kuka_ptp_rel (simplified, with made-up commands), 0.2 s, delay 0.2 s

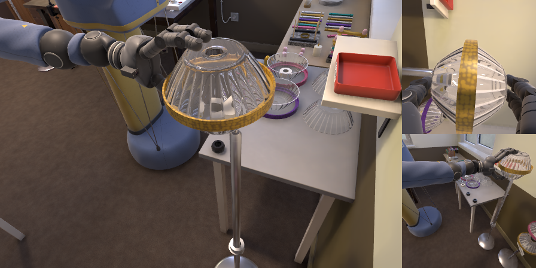R joints 81 92 -92 115 10 -22 86, 841 -630 1222, 100 1 -5, 5 0 100, 138, tips 0 -82 177, 15 78 178, -15 78 178. Torso joints 724. Base. Camera 1082 -972 1500, -42 56 -71, 85 51 -10

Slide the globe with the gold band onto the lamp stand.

PTP_REL {A1 -0.74, A2 -1.85, A3 -0.14, A4 -1.63, A5 0.98, A6 -0.16, A7 -0.34}
GRIP(122.6)
